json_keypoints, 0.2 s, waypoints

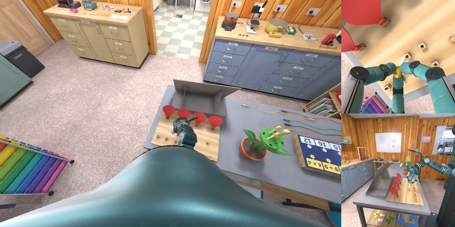R 426 -37 112, 30 9 -95, -95 -9 -31, 9, tips 0 -13 151, 11 7 152, -11 6 152. Base. Camera 99 2 819, 53 2 -85, 3 -100 0
{"arm": {"points": [389.9, -47.3, 226.4, 439.5, -35.3, 116.8, 412.1, -37.8, 108.0], "thumb": [0.0, -12.6, 151.1], "index": [11.3, 6.5, 151.7], "middle": [-10.9, 6.3, 151.8]}, "base": [0.0, 0.0, 0.000]}

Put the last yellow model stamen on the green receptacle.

{"arm": {"points": [390.2, -47.4, 237.5, 435.5, -35.8, 126.6, 416.5, -37.5, 120.5], "thumb": [0.0, -2.3, 145.6], "index": [-3.6, -2.9, 141.9], "middle": [5.0, -2.9, 142.1]}}
